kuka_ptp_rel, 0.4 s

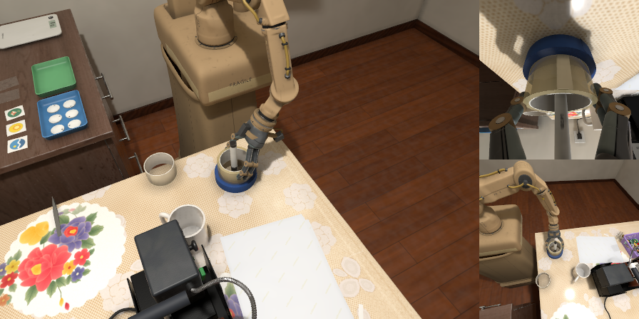R joints -5 65 94 -67 48 44, 377 -95 61, -3 -54 -84, 100 -5 0, 85, tips 0 -49 123, 10 50 124, -10 49 124. Torso joints 475. Camera 883 -314 738, -58 26 -77, 44 90 -2

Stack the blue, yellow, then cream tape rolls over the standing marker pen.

PTP_REL {A1 0.01, A2 -0.29, A3 0.30, A4 -0.03, A5 -0.02, A6 0.03}
GRIP(91.8)
SET_thumb({thumb_x 0.0, thumb_y -42.2, thumb_z 4.2})
SET_index({index_x 0.0, index_y 34.2, index_z 0.6})
SET_middle({middle_x 0.0, middle_y 33.3, middle_z 1.4})
